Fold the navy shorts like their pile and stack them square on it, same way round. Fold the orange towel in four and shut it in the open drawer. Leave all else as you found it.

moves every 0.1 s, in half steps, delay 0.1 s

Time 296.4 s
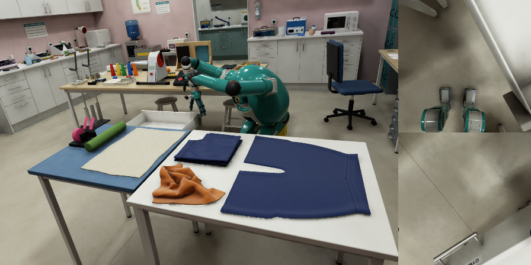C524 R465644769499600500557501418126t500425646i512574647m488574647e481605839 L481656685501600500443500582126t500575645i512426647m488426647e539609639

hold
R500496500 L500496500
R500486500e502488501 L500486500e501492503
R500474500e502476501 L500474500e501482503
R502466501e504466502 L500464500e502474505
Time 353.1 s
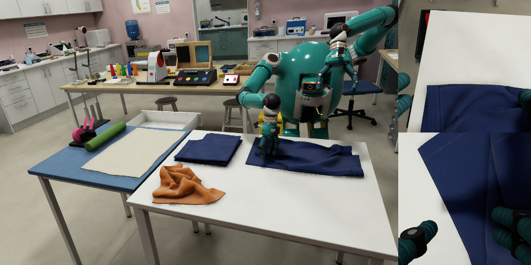C524 R562651516489599488571516569053t500465646i512534647m488534647e546610593 L625580508477578442407500536105t500562646i512439647m488440647e705525574

R506500527502504501500 L505502518502504501500 B509488511
R505500528501504498500 L505500519502506501500 B509487511
R506500531501504498500 L505498519500506500500 B510487512
R506500531500504500500 L505500519 B510487512
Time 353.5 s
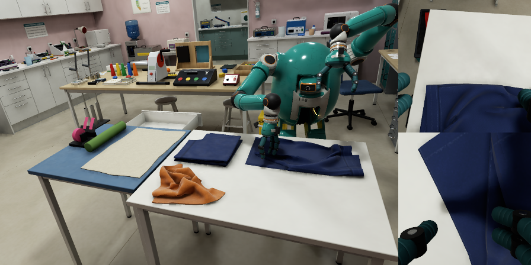C524 R562651516489599489570516569053t500465646i512534647m488534647e539612589 L625580508477579443407499537105t500562646i512439647m488440647e706524574

R507500529500506500500 L505502519500504500500 B510487512
R506500531502506501500 L506500520500506500500 B510486512
R506500531502504501500e491516516 L504498521500506500500 B510486513
R504500532500504500500 L504500521501504498500e509490510 B510486513
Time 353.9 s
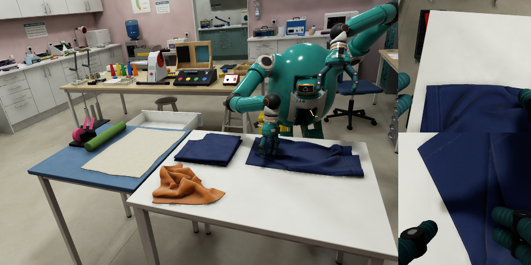C524 R562651516488599489570516569053t500465646i512534647m488534647e533614585 L625580507477578442407499537105t500562646i512439647m488440647e706523574

R506500531500506500500 L505502519501504498500 B510486512
R506498531500506500500 L505498519500506500500 B510486512
R508502532503504499500 L506502522 B510486513
R506500531503504499500 L505500519500504500500 B510487513
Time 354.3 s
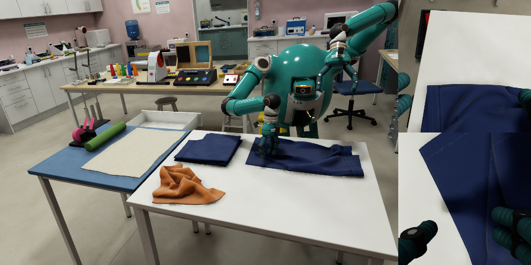C524 R562651516489599489570516569053t500465646i512534647m488534647e527617580 L625580507477579442407500536105t500562646i512439647m488440647e705521574

R506500531500506500500 L505500519500506500500 B510487512
R506502531500506500500 L504500521500506500500 B510486512
R506500531500504500500 L505500519500504500500 B510486512
R504500532502504501500 L505500519502504501500 B510487512
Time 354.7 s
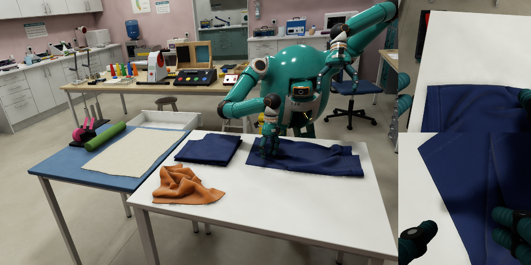C524 R562651516489599489570516569053t500465646i512534647m488534647e521619575 L626580507477578442407500536105t500562646i512439647m488440647e705520574

R504500530502504501500 L505502519502506501500 B510487512
R507500529500504500500 L507500518 B510487512
R507500529500504500500 L505500519500504500500 B509487511
R506500527500504500500 L503500519500504500500 B509488511
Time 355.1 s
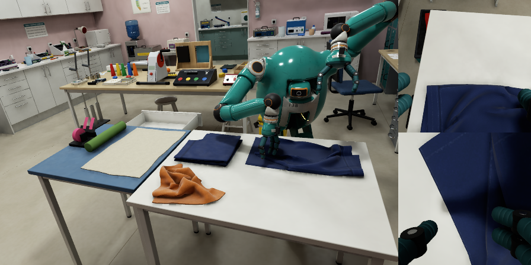C524 R562651516489599489570516570053t500465646i512534647m488534647e516620569 L626580507477579442407499536105t500562646i512439647m488440647e705520574

R506500527501506498500 L503500519500504500500 B508488511
R506500527e491496507 L504500517500504500500 B508489511
R506500527502504501500e489490506 L504500517501504498500 B508489510
R505500524e491492505 L504498517500504500500 B508489510
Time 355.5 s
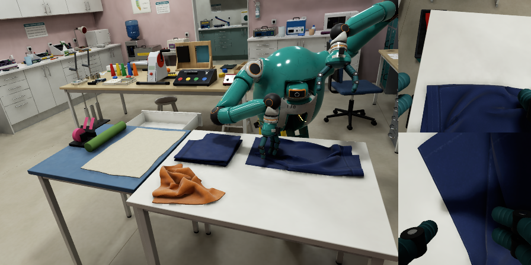C524 R563651516489599489570516570053t500465646i512534647m488534647e512620563 L626580507477579442407499536105t500562646i512439647m488440647e704519575

R505500524500504500500e491496505 L504500515500504500500 B508489509
R503502523500504500500e491498505 L503502514500504500500 B507490509
R504500521500504500500e492496503 L503500514500504500500 B507491508
R504498521e494496504 L505498513500504500500 B507491508
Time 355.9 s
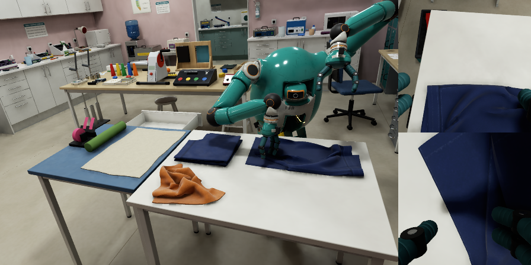C524 R562651515489599489570516569053t500465646i512534647m488534647e508619557 L626580507477578442407500536105t500562646i512439647m488440647e704519575

R505500519502502501500e495496502 L503502512 B506492508
R504500517502502501500e495496502 L502502512500502500500 B505493507
R504500517500504500500e497498503 L504500511500502500500 B505493506
R504500515e497498503 L504498511500502500500 B505493506
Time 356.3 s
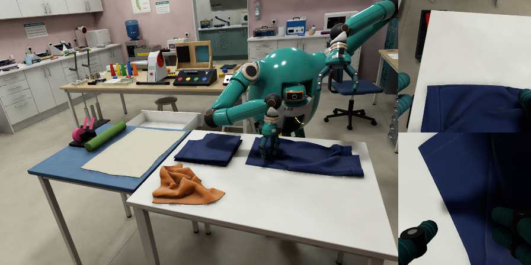C524 R563651515488599489570516570053t500465646i512534647m488534647e506618553 L626580507477578442407500536105t500562646i512439647m488440647e704519575

R503500512e495498502 L500500509 B505494506
R502500512501502498500e496498500 L501502507500502500500 B504494505
R502500512e497498501 L503500508e504498506 B503495504
R500500509500502500500e499498502 L501498507500502500500e501496507 B503496504
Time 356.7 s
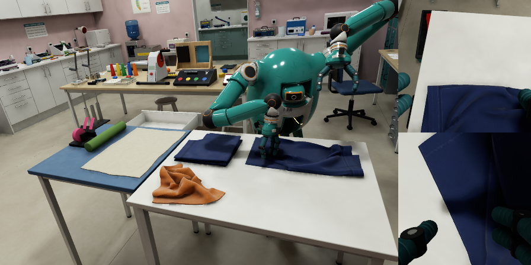C524 R563651515489599489570515570053t500465646i512534647m488534647e503618549 L626580507477578442407499536105t500562646i512439647m488440647e704519576

R500498509 L499498506 B503497503
R501500507 L503504503503502499500 B502497502
R503500503 B501498502
R501500503 L499498502 B501498502
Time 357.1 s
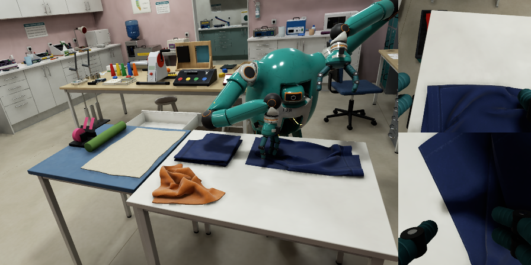C524 R562651515489599489570516570053t500465646i512534647m488534647e503618548 L626580507477579443407500536105t500562646i512439647m488440647e704518576

hold
hold
hold
L502500501
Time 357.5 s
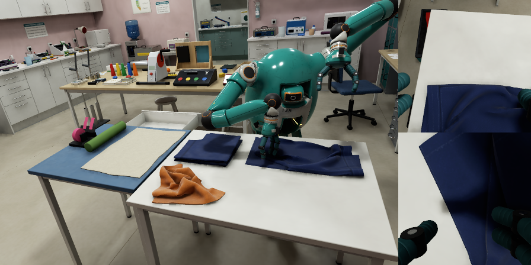C524 R563651515489599489570516570053t500465646i512534647m488534647e503618547 L626580507478579443407500536105t500562646i512439647m488440647e703518576

hold
hold
hold
R500504500
R500508500
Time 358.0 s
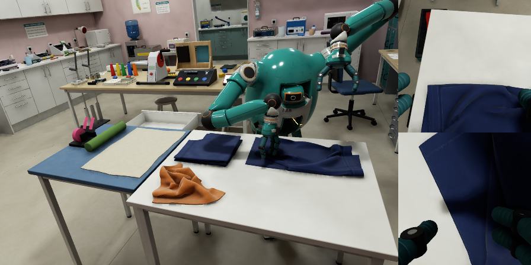C524 R563651515489599489570516570053t500465646i512534647m488534647e503618547 L626580507478579443407500536105t500562646i512439647m488440647e703518576

R500512500e495496502
R500512500e493494501
R501510498e495496502
R501512498e497498503
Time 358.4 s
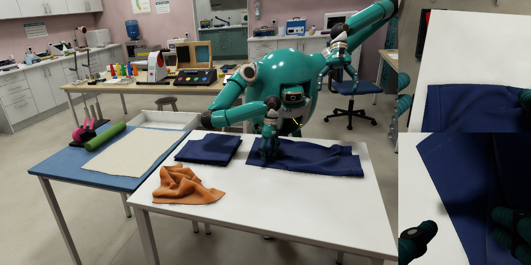C524 R563654515489599489570516570053t500465646i512534647m488534647e502618548 L626580507478579443407500536105t500562646i512439647m488440647e703518576

R499512497e497498503
R498512499e495498502
R500510500e496498500
R500510500e496496500
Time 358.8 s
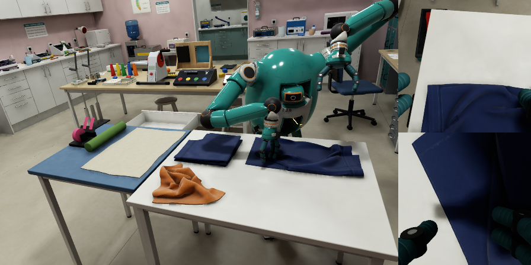C524 R562656515489599489570516570053t500465646i512534647m488534647e501617548 L626580507478579443407500536105t500562646i512439647m488440647e703518576

R500508500e496490500
R500506500e494488498
R500506500e494486498
R500508500e494488498
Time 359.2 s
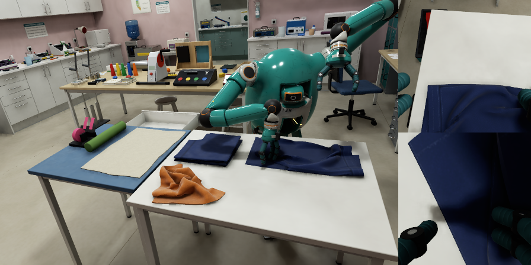C524 R562658515489599489570516570053t500465646i512534647m488534647e500615548 L626580507478579443407500536105t500562646i512439647m488440647e703518576

R501506498e494486498
R500508500e496488498
R500506500e494486498
R500508500e495486496
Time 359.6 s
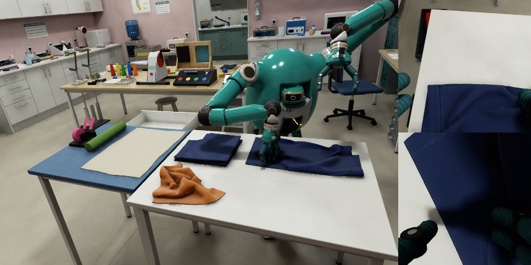C524 R562659515489599489570516570052t500465646i512534647m488534647e499612547 L626580507478579443407500536105t500562646i512439647m488440647e703518576

R500500500e502504501 L500500500
Ri500501500
hold
R500500500
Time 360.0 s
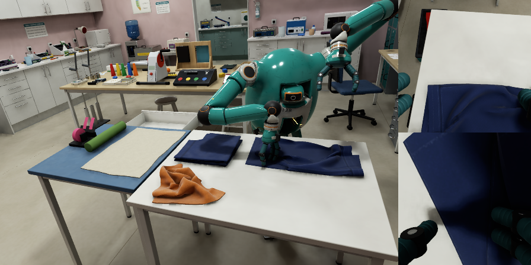C524 R562659515489599489570515570052t500465646i512534647m488534647e499612547 L626580507478579443407500536105t500562646i512439647m488440647e703518576

Ri500501500
Rm500501500
hold
R496502494500494500500
R494502489500490500500
R493500486500490500500
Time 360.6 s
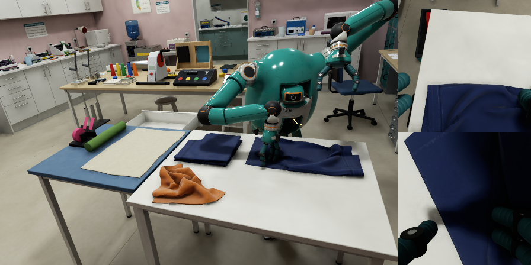C524 R562659514490599489568515572053t500465646i512535646m488535646e499611548 L626580507478579443407500536105t500562646i512439647m488440647e703518576

R494500484500488500500
R494500484500488500500m500499500
R493500486500488500500
R493500486498488499500
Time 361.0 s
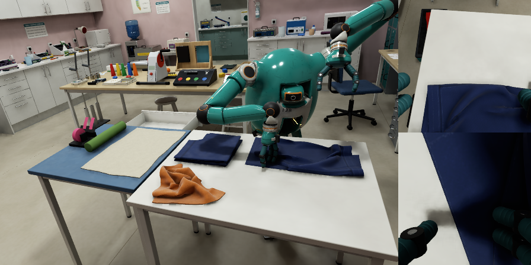C524 R561659511491599488561515578053t500465646i512535646m488535646e498610548 L626580507478579443407500536105t500562646i512439647m488440647e703518576

R494500489498490499500i500499500
R496500494
hold
hold
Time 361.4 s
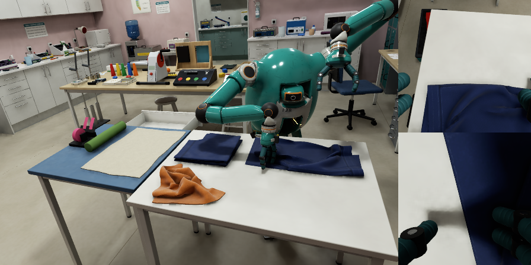C524 R560659508492599487557515581053t500465646i512535646m488535647e497609548 L626580507478579443407500536105t500562646i512439647m488440647e703518576

hold
R502496501
R501490503
R505486504
R506486507
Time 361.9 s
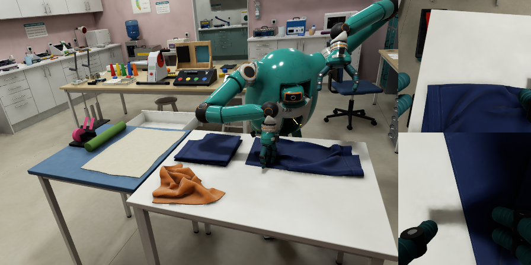C524 R560657509492599487557515581053t500465646i512534646m488535647e497609548 L626580507478579443407500536105t500562646i512439647m488440647e703518576

R508490512499506502500
R510494517501514503500e507492490
R512498518502518501500e506484487
R511500516500520500500e503480488
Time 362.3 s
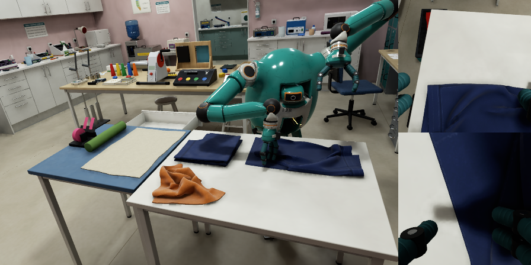C524 R562656512490599488564516576053t500465646i512534646m488535647e498607546 L626580507478579443407500536105t500562646i512439647m488440647e703518576

R506508511500512500500e501486492
R501512503e499490497
R500514500e500498500
R500512500
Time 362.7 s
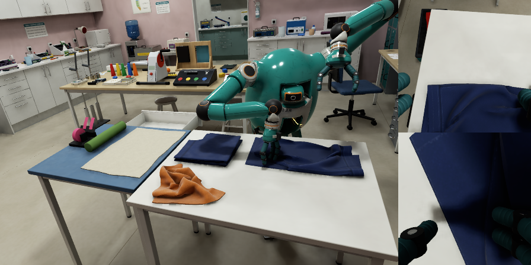C524 R563658514489599488567516572053t500465646i512534646m488535647e498605545 L626580507478579443407500536105t500562646i512439647m488440647e703518576

R499510502
hold
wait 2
R500502500
R501504498
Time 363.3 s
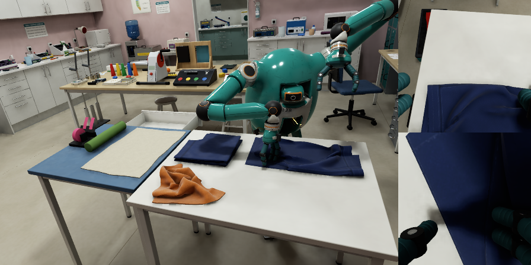C524 R563659514489599488567516572053t500465646i512534646m488535646e498605545 L626580507478579443407500536105t500562646i512439647m488440647e703518576

hold
R498504499
hold
Ri500500501
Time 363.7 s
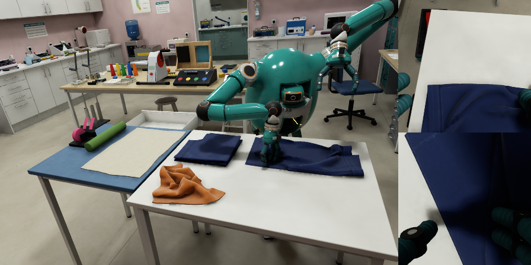C524 R563660514489599489567516572053t500465646i512534646m488534646e498605545 L626580507478579443407500536105t500562646i512439647m488440647e703518576

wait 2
R497502497499498502500
R495504491499496502500m500500501
R494504489500494500500
R494502489500492500500m500499501
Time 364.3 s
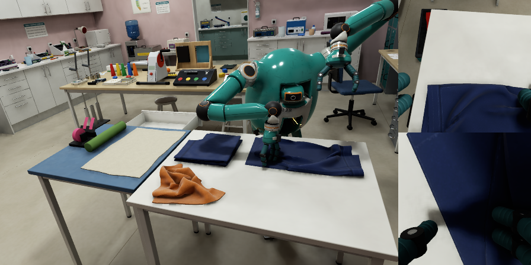C524 R562659513489599489566515574053t500465646i512535647m488535647e498605545 L626580507478579443407500536105t500562646i512439647m488440647e703518576

R493502491499494502500
R493502491497494501500i500499500
R496502489497492501500
R493502491499494502500i500499499m500498500
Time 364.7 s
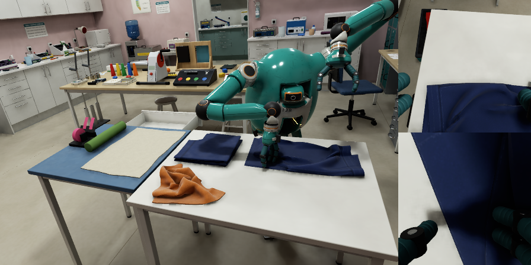C524 R562659511490599488562515577053t500465646i512535647m488535647e497604545 L626580507478579443407500536105t500562646i512439647m488440647e703518576

R493504491500494500500
R494502489500492500500i500499499m500498499
R494502489499492502500
R493502491497494501500
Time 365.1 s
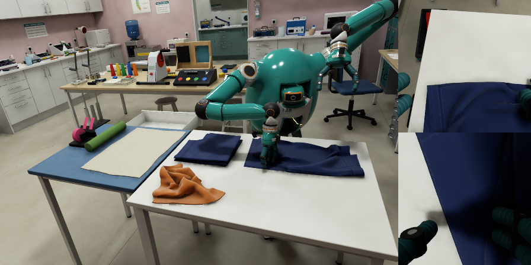C524 R561659509491599488557515581053t500465646i512534646m488534647e497603545 L626580507478579443407500536105t500562646i512439647m488440647e703518576

hold
hold
Ri500500501
hold
R500498500
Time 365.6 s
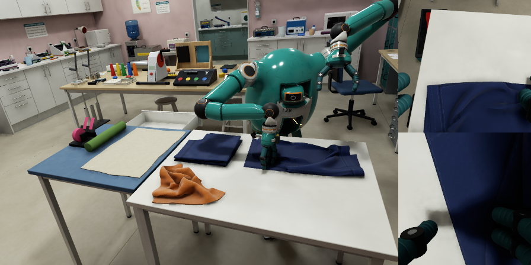C524 R560659508491599487556516581053t500465646i512534647m488534646e496603546 L626580507478579443407500536105t500562646i512439647m488440647e703518576

R500490500
R501482498t500499500i500501500m500501500
R501476498502498501500
R499472502503496499500t500496500i500504500m500504500
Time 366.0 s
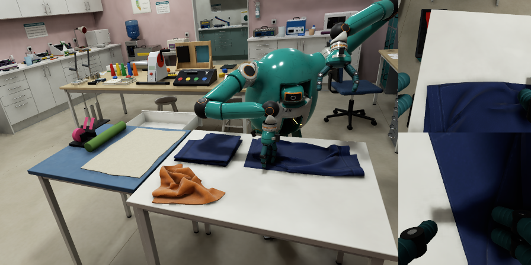C524 R560656508491599487555516582053t500464646i512535647m488534646e497601545 L626580507478579443407500536105t500562646i512439647m488440647e703518576

R499472506503494497500m500504500
R500474511506490496500t500496500i500504500m500504500
R501478518508488497500t500495500i500505500m500505500
R502480525508490497500
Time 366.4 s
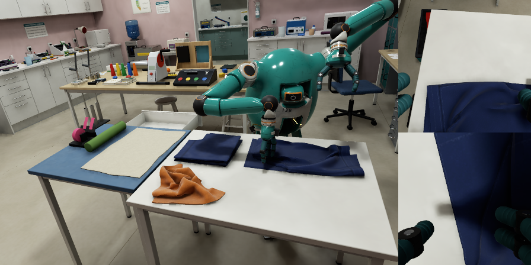C524 R560650510494599491550511586062t500460646i512539647m488539646e495598546 L626580507478579443407500536105t500562646i512439647m488440647e703518576

R501482533506490496500t500494500i500506500m500506500
R500484539506490496500t500497500i500504500m500504500
R502486545508490497500t500494500i500506500m500506500
R502488551508490497500t500496500i500504500
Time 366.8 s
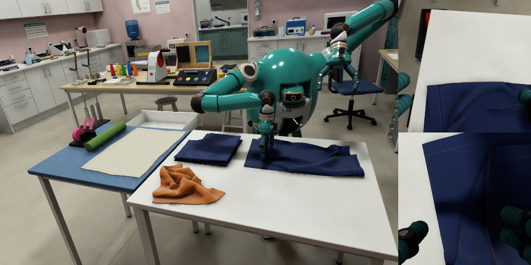C524 R560646519497600495544505590072t500455646i512544647m488544646e492596548 L626580507478579443407500536105t500562646i512439647m488440647e703518576

R501492553508490497500t500494500i500506500m500506500
R502496551506490496500i500504500
R503498543505492498500t500496500i500504500m500505500
R501498533505494498500m500503500
